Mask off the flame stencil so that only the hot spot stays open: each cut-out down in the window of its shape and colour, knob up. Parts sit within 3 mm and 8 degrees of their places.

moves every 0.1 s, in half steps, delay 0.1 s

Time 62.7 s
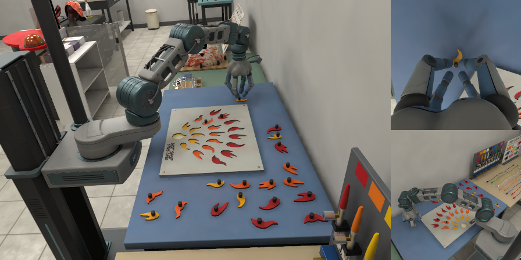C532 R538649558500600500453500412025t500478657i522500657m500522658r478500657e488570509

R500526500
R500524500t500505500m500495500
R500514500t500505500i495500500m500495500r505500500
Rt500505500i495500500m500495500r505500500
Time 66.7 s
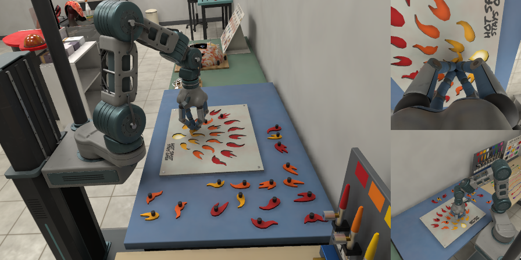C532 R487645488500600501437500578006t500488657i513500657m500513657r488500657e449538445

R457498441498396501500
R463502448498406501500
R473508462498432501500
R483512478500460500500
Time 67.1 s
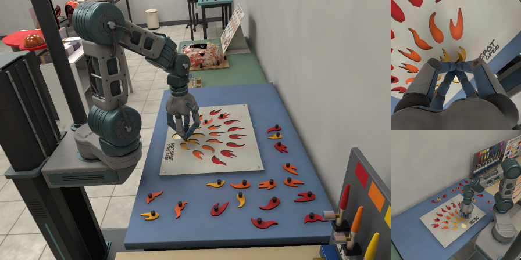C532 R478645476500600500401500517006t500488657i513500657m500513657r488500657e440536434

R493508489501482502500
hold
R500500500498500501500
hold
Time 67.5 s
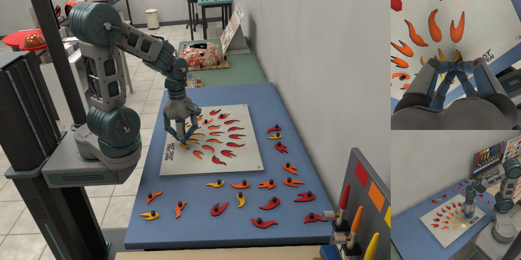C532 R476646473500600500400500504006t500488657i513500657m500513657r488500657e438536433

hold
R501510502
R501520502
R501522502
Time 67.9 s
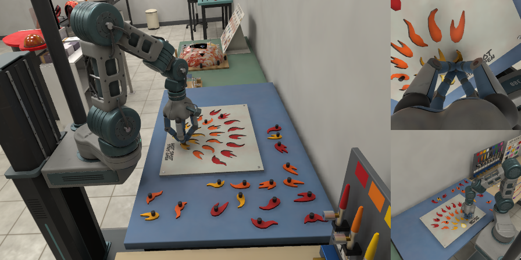C532 R476648474500600500400500504006t500488657i513500657m500513657r488500657e439536433

R500516500e500508506
R499512498e497508503
R498508499e501504504
R501508502
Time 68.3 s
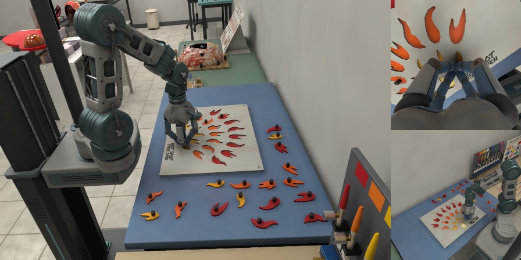C532 R476651474500600500400500504006t500488657i513500657m500513657r487500657e440537435

hold
hold
hold
R501502502
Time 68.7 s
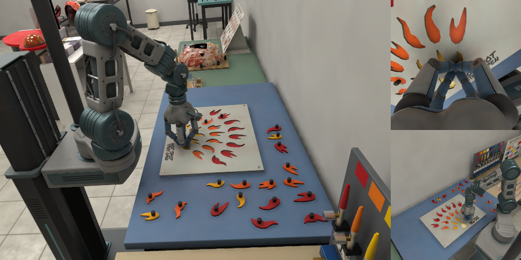C532 R476652474500600500400500504006t500488657i512500656m500513657r487500657e440537436

R499502502
R496502501
R497502497
R499500496
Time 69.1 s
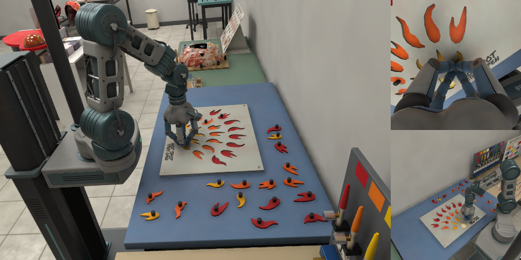C532 R476652474500600500400500504006t500488657i513500657m500513657r488500657e440537436

R501500496
R503500497
R504500499
R504500501
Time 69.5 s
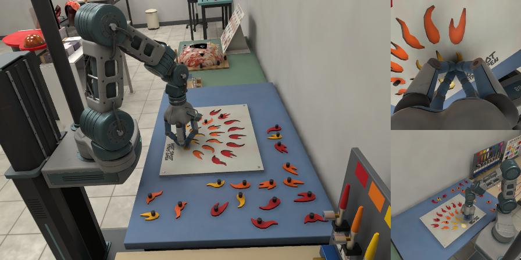C532 R476652474500600500400500504006t500488657i513500657m500513657r487500657e440537436

R503500503
R501500504
R499500504
R498500501
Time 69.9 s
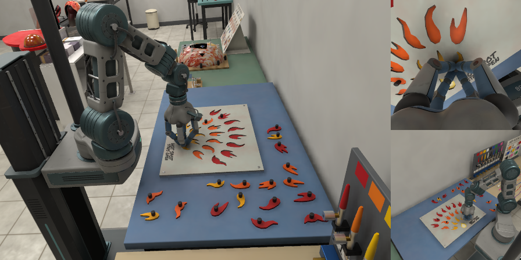C532 R477652474500600500400500504006t500488657i513500657m500513657r488500657e441537436

R499502498
hold
hold
hold
R499500498500498500500t500505498i492500497m500491496r508500496
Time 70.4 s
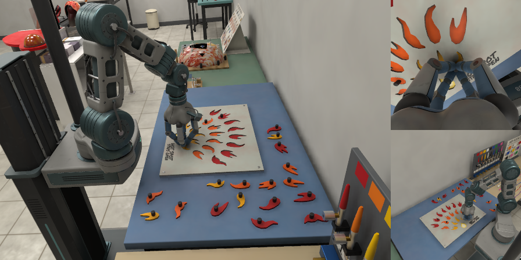C532 R476652474500600500400500504006t500488657i513500657m500513657r488500657e441537436

Rt500501500i501500500m500501500r501500500
Rt500498500i502500500m500502500r498500500
Rt500496500i504500500m500504500r496500500
Rt500492500i507500500m500508500r492500500
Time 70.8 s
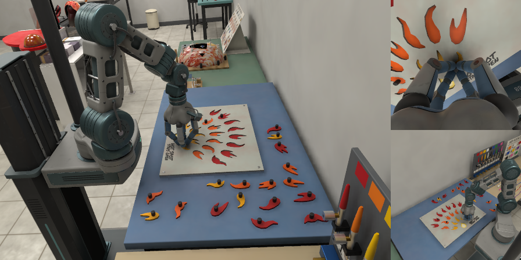C532 R476652474500600500400500503010t500486657i515500657m500515658r486500657e440537436

Rt500492500i508500500m500508500r492500500
Ri505500500m500505500r494500500
Rt500498500
R500490500
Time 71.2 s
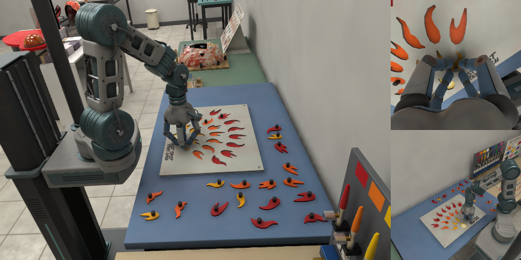C532 R476652474500600500400500503025t500478657i522500657m500522658r478500657e440537436

R500474500
R499468490500504500500
R500474469500512500500
R500484438500522500500
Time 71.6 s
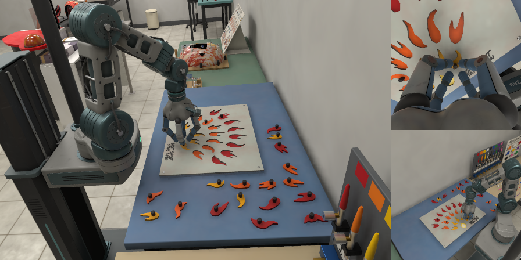C532 R476647472500600500400500506025t500478657i522500657m500522658r478500657e438536433

R500492402500534500500
R499498382500542500500
R497500376500544500500
R500500378500544500500
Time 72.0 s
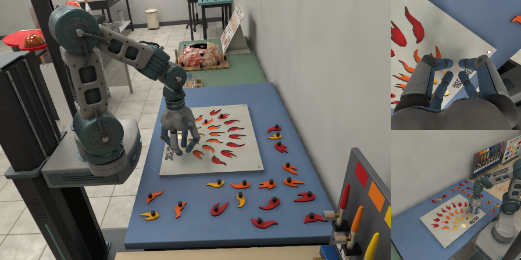C532 R476645451500600501405500531025t500478657i522500657m500522658r478500657e428535424

R500500378498542501500
R500500378498542501500
R500500378498544501500e483504482
R499504382498542501500e494506479
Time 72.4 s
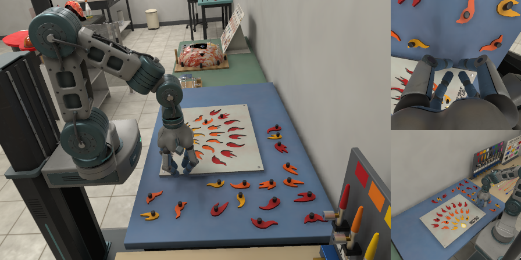C532 R476645424500600501420500560025t500478657i522500657m500522658r478500657e420535419

R497510389498540501500e506508478
R502516410498532499500
R502518439499520498500
R500512469499510498500
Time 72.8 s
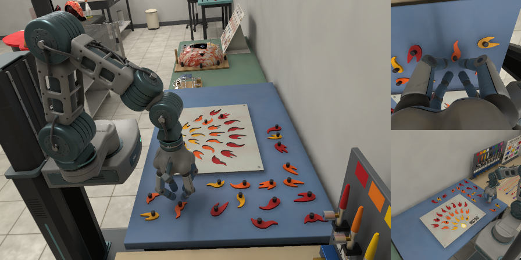C532 R476648401500600501439499580025t500478657i522500657m500522658r478500657e422537414

R501506489498504501500
hold
hold
hold
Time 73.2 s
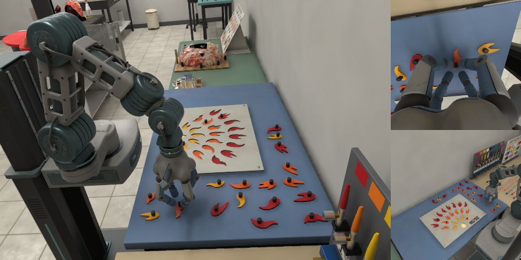C532 R476649400500600500441500581025t500478657i522500657m500522658r478500657e422538413

R499514502t500505500i496500500m500495500r504500500
R499526502
R501524502i496500500m500495500r504500500
R500512500t500505500i495500500m500495500r504500500
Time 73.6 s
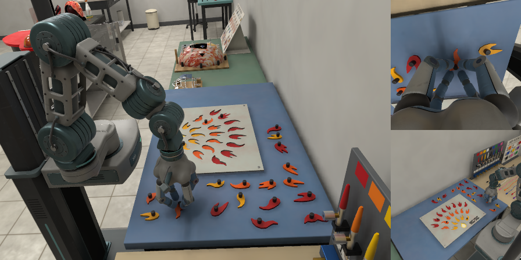C532 R476653400499600500441500581017t500482657i519500657m500518658r481500657e424538413

R500506500t500505500m500495500r504500500
Rt500505500i496500500m500495500r504500500
Rt500505500i495500500m500495500r504500500
Rt500499500i500500501m500500499r504500500
Ri501500500m500500499r505500500
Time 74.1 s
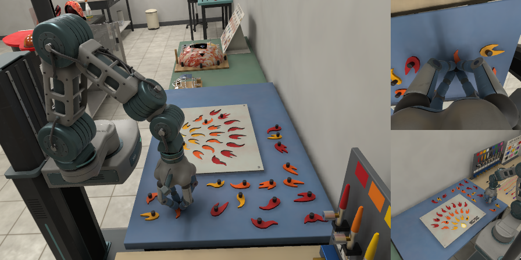C532 R476654400500600500441500581008t500487658i514500658m500514659r486500657e426538412

Rt500503498i497500498m500496498r501500499
Rt500508497i490500495m500489495r507500496
Rt500511495i485500493m500484493r511500493
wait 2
R500484500m500485492r511500494
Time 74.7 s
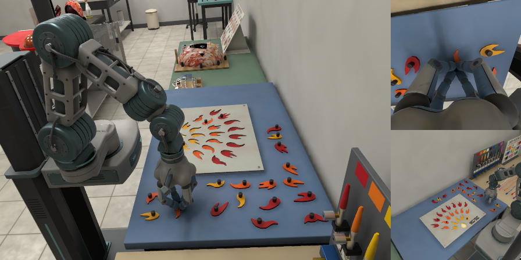C532 R476654400500600500441500581006t500488657i514500658m500513658r488500657e426538412

R501468504500504500500i486500493
R504458522500520500500m500484492
R506460546500540500500t500510495m500484491
R510476582500568500500t500511494i484500491m500482490r513500492
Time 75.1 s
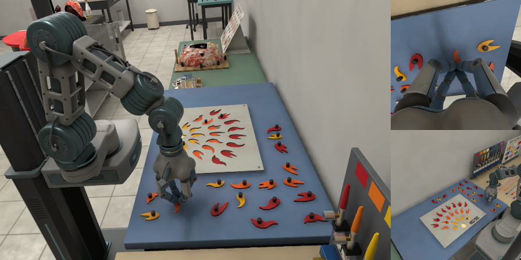C532 R476648402500600500446500584006t500488657i514500658m500513658r488500657e422537414

R512492613500594500500t500512494i482500490m500481489r515500492
R516500626500606500500
R516500628501608502500r514500492
R515500629502608501500m499481489
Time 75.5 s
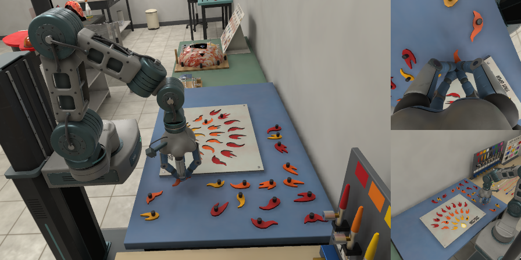C532 R479645427501600499516501599006t500488657i513500658m500513658r488500657e423536420

R516500628502608499500
R516500628502610499500
R516500628502610499500
R515500629502608499500
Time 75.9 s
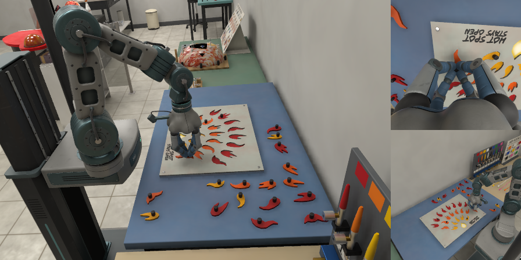C532 R482645451500600499576500565006t500488657i513500658m500513658r488500656e431536425

R515500629502608499500e554514560
R516500628502608499500e551520567
R516500626502610499500
R516500628502610499500m499480489r513500493
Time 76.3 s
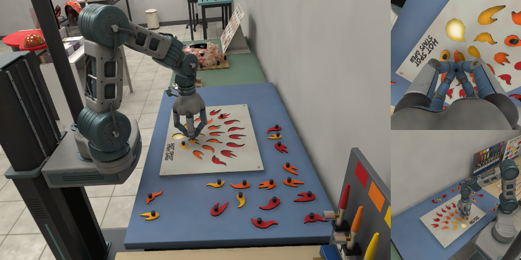C532 R485645479500600499600500491006t500488657i513500658m500513658r488500656e443538438

R516502626502608499500
R514502619502602499500
R515502606502592499500
R511506578501566498500m499480488
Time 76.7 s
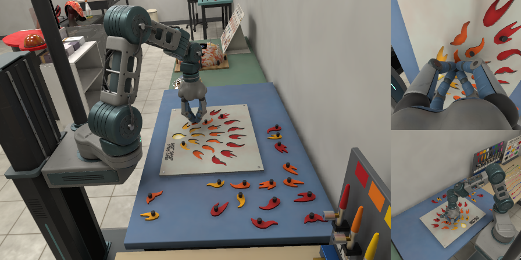C532 R488645506499600499563500423006t500488657i513500658m500513658r488500657e453543455

R506512546501540498500
R503508520502520499500m499480488
R502502506502506499500m499480488
R502500499m499480488
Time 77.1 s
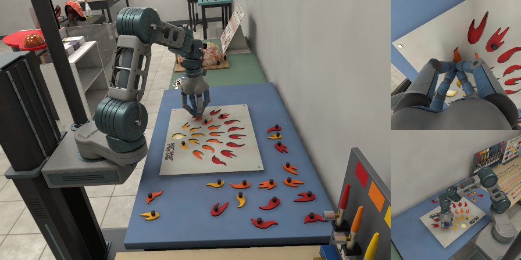C532 R490647518499600500532500405006t500488657i513500658m500513658r488500657e457546464

Rm499480488
Rm498480488r512501493
Rm498480488
R498504501m498480488
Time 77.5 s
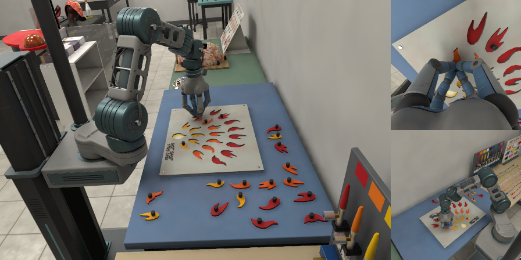C532 R490647518500600500533500406006t500488657i513500658m500513658r488500657e457546464

R498516499500502500500m498480488
R499522498m498480488
R499518498m498480488r512501494
R500514500m498480488r512501494
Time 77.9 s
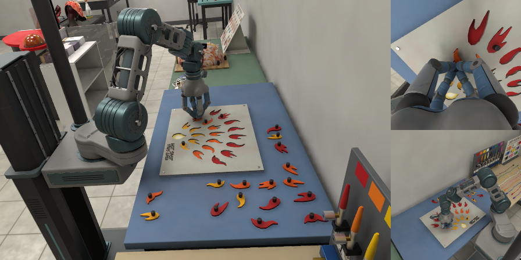C532 R490649517500600500532500405006t500488657i513500658m500513658r488500657e458546465

R500510500m498479488r512501494
R500508500i482501490m498480488r512501494
Ri482501490m498480488
Ri482501490m498480488r511501494
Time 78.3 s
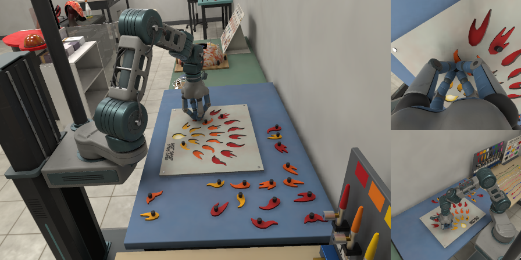C532 R490651518500600500532500405005t500488657i513500658m500513658r488500656e458547465

Ri482501490m498480488r511501494
Ri482501490m498480488r511501494
R499504498t499513493i482501490m498480488r511501494
R501502496t499513493i482501490m498480488r511501494
R501500496t499513493i482501490m498480488r511501494
R503500497t499513493i482501490m498480488
R502502501t499513493i482501490m498480488
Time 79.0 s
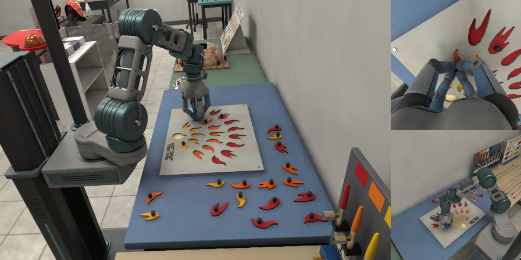C532 R490651517500600500532500405005t500488657i513500658m500513658r488500657e458547465

R501502504t499513493i482501490m498479488
R499500502t499513493i482501490m498479488
R496498501t499513493i482501490m497479487
R496500499t499513493i482501490m497479487
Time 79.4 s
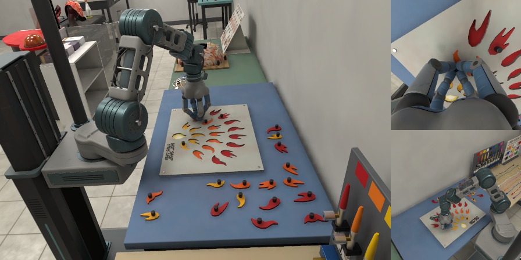C532 R490651518500600500532500405006t500488657i513500658m500513658r488500657e458547466

R495500497t499513493i482501490m497479487
R497500497t499513493i482501490m497479487
R501500496t499513493i482501490m497479487e496504493
R501502498t499513493i482501490m497479487
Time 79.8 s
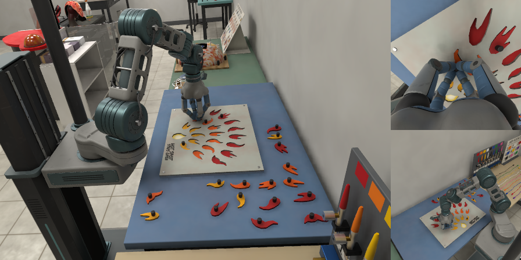C532 R490651517500600500532500405005t500488657i513500658m500513658r488500657e458547465

R502502499t499513493m497479487
R502504501t499513493m497479487
R500504500t499513493m497479487r510501495
R500502500t499513493i483501490m497479487r510501495
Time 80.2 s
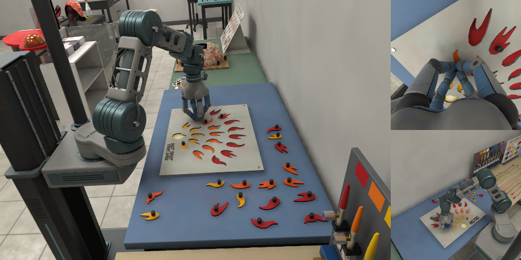C532 R490652517500600500532500405005t500488657i513500658m500513658r488500657e458548465

Rt499513493i483501490m497479487
Rt499513493i483501490m497479487r511501494
Rt499513493m497479487r511501494
Rt499513493m497479487r511501494
Rt500507497i491500496m498489494r506500497
Rt500499500i499500500m500499500r500500501
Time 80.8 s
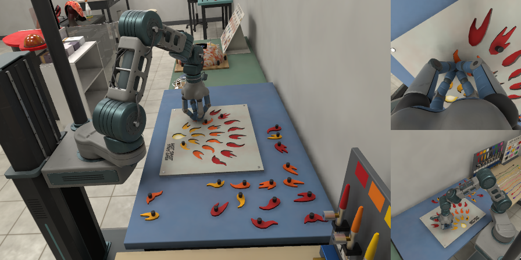C532 R490652517500600500532500405006t500488657i513500657m500513658r488500657e458548465

Rt500498500i502500500m500502500r498500500
Rt500496500i504500500m500504500r496500500
Rt500491499i509500499m500509499r491500499
Rt500491500i509500499m500509499r490500500
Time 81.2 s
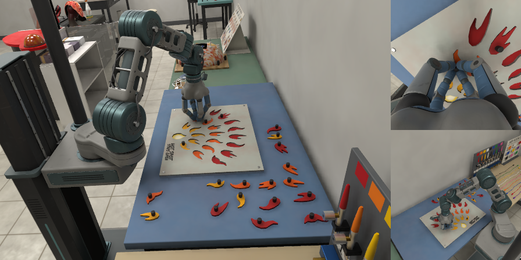C532 R490652517500600500532500405010t500486658i516500658m500515658r486500657e458548465

Rt500494500i505500500m500506500r494500500
Rm500502500
R500490500i499500500
R500474500
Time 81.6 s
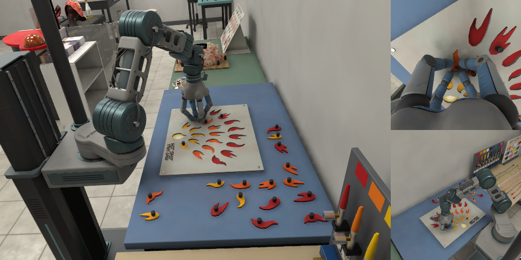C532 R490652517500600500532500405026t500477658i523500658m500523658r478500657e458548465

R512468497500492500500
R532472489500476500500
R565482480500452500500
R601492468500426500500
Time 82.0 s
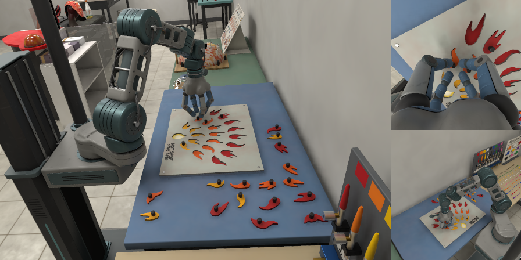C532 R493646516500600500540500408026t500477658i522500657m500523658r478500657e458546463

R622500460500408500500
R628502459500404500500
R628502459500402500500
R628500459499402498500e569546502
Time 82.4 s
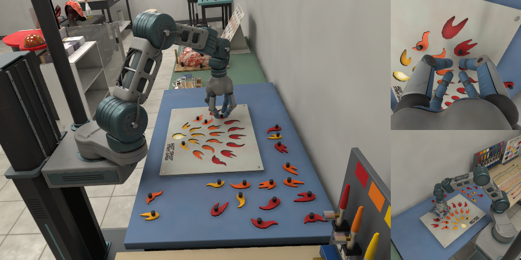C532 R517645509499600500586501448026t500477658i522500657m500523658r478500657e470550463

R628500459499402498500
R627500457499404498500
R624506462501406498500
R617512466501412498500
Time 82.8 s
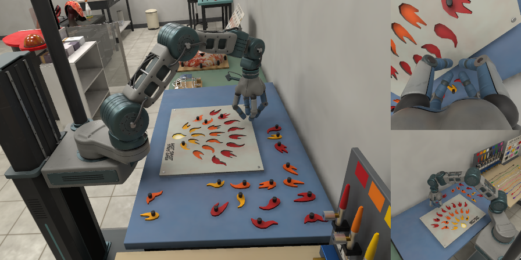C532 R544645499499600500598501518026t500477658i522500657m500523658r478500657e485561464

R593516470499428498500
R561518481499452498500
R531514493499474498500
R512506499
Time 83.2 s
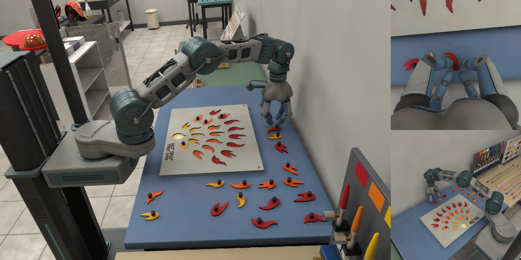C532 R564648493499600500576501565026t500477658i522500657m500523658r478500657e499572465

R502500501499498498500
hold
hold
R498514501t500505500i495500500m500495500r504500500
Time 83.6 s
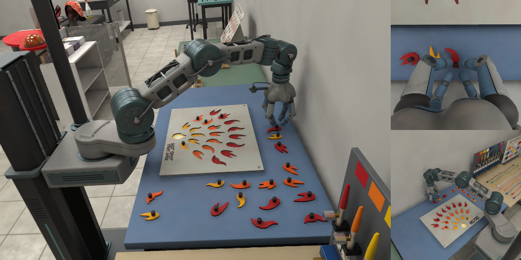C532 R566649493500600500573500568026t500477658i522500657m500523658r478500657e500573466

R499528502
R500526500t500505500i495500500m500495500r504500500
R500514500t500505500i495500500m500495500r504500500
Rt500505500i495500500m500495500r504500500
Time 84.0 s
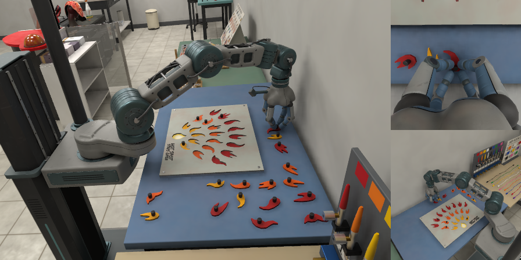C532 R566653493500600500573500568016t500483658i517500657m500518658r481500657e500575466

R500502500t500505500i495500500m500495500r504500500
Rt500505500i495500500m500495500r504500500
R500500500t500501500i499500500m500499500r504500500
Rr502500500
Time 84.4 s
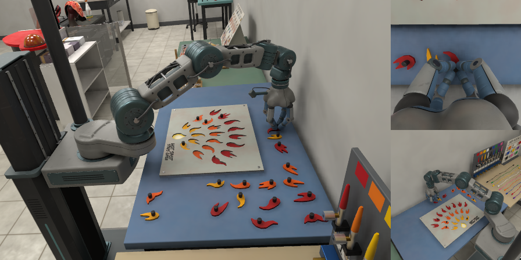C532 R566654493500600500573500568008t500487658i513500658m500514658r485500658e500575466

Rt500506497i492500496m500492496r506500497
Rt500510495i486500493m500486493r511500494
Rm500486493
hold
Rr510500494
R500498500
R500484500
R498468499500498500500
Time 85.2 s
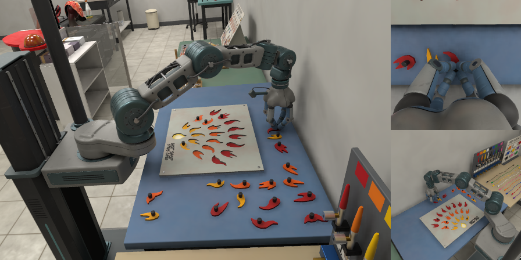C532 R566654493500600500573500568006t500488658i512500658m500513658r487500657e500575466

R488458495500482500500e487484489
R476458488500462500500
R458474476500436500500i487500493m500486492r511500494
R443490468500412500500t500510495i486500492m500484491r513500493
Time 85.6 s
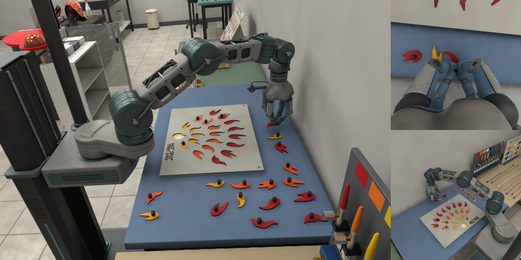C532 R563646492500600500563500578006t500488658i512500658m500513658r487500657e497571464

R435498466500402500500t500511494i484500491m500483490r514500492
R434498464501400502500t500512494i483500490m500482490r515500492
R435500466501398502500e450472460
R435500466501398502500e448476460
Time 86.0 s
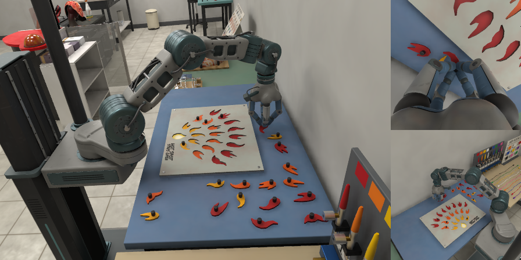C532 R549645484501600500489500599006t500488658i512500657m500513658r487500657e484561453

R435500466500400500500e447472465
R435498466500400500500e447472467
R435500466499398502500e448476469
R437498466499400502500
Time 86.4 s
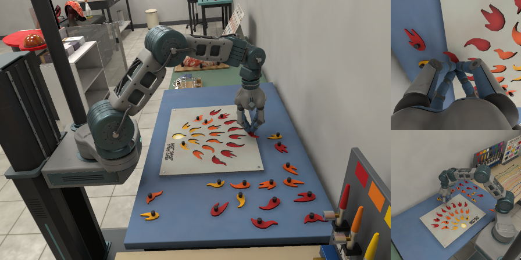C532 R536645477501600500431500572006t500488658i512500657m500513658r487500657e474556447

R439500467500406500500
R445502472500414500500
R459506478501438502500
R476510488501464502500
